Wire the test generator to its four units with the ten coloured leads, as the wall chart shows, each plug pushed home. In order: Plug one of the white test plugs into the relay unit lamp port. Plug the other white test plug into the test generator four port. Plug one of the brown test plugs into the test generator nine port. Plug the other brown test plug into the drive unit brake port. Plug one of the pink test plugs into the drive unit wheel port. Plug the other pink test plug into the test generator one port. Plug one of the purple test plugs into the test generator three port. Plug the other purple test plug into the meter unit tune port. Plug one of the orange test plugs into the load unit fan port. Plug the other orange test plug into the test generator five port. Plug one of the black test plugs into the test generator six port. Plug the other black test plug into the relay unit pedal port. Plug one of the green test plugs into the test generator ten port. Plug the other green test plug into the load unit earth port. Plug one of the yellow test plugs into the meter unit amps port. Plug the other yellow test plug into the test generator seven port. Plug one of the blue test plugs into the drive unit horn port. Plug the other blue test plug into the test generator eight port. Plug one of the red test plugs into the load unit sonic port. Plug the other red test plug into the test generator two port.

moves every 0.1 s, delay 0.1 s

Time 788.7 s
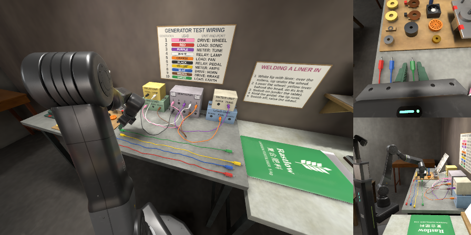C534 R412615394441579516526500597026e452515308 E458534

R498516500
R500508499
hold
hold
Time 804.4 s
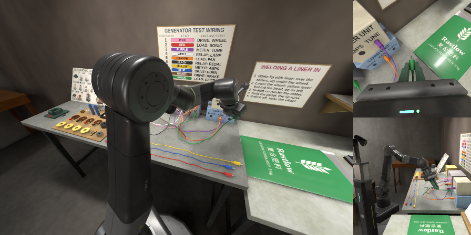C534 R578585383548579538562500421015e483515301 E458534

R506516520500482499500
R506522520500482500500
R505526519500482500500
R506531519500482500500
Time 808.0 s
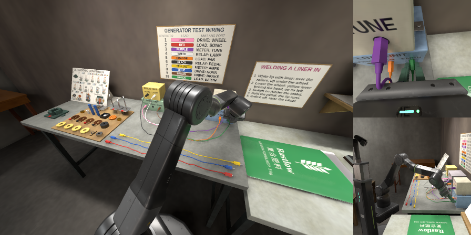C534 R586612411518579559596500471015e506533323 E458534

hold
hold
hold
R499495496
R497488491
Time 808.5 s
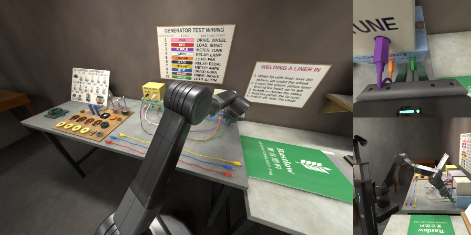C534 R586611411517579559596501471026e506532322 E458534

R496481487
R495478487
R495474485
R494465483
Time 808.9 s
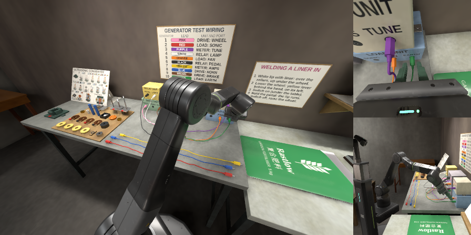C534 R584604406518579559596501471026e502528316 E458534

R493459480
R493457479499501500500
R493465480499503500500
R493479482500507500500
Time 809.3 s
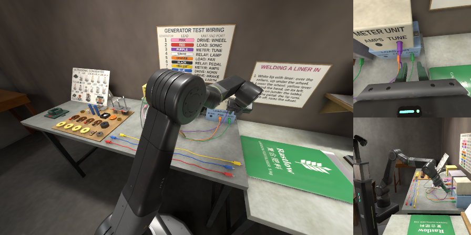C534 R582586397519579559595500470026e496521308 E458534

R493493481500511500500
R492501480500514500500
R492505479500517499500
R492506478500518499500
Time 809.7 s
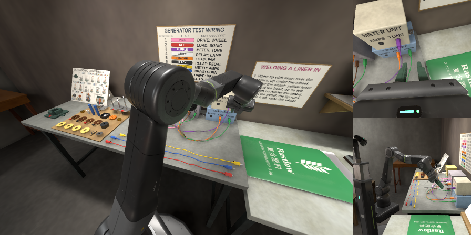C534 R579584388531579553586500450026e488516302 E458534

R492507477500518500500
R492507477500518500500
R491507477499519500500
R491506476499519500500
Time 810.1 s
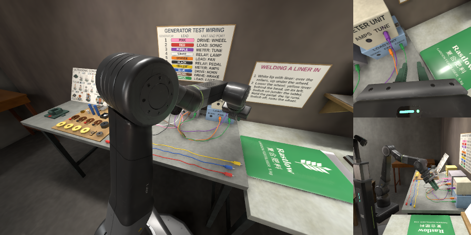C534 R576588378544579543569500428026e481513297 E458534

R492507477500518500500
R492507477500518500500
R492507477500519500500
R491506476500519500500
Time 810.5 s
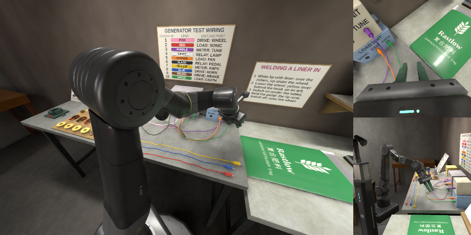C534 R573591367554579529547500412026e477512293 E458534

R491506476500518500500
R492507476500518500500
R492507476500519500500
R491506477500519500500
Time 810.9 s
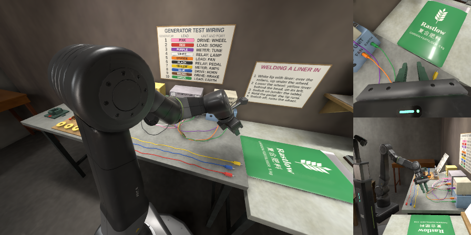C534 R570593358560579515524500403026e474511291 E458534

R491507477500518500500
R491507476500518500500
R491507476500519500500
R490507477500519500500
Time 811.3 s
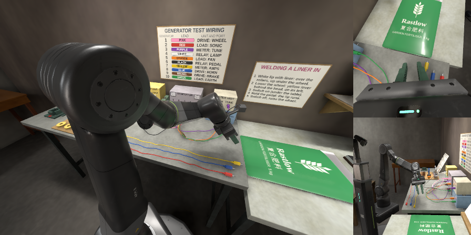C534 R566597347561579496492500400026e473511290 E458534

R493509479499516500500
R497514481499513500500
R501518486500509500500
R503519492500504500500
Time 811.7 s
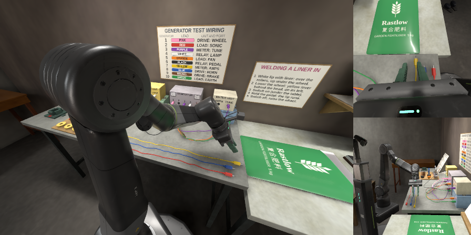C534 R565602339559579484474500404026e475511292 E458534

R503514496500502500500
R502506499
hold
R499499499
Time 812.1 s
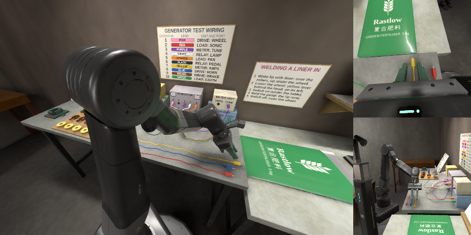C534 R566607338559579482471500404026e477512294 E458534

hold
hold
hold
R504507498
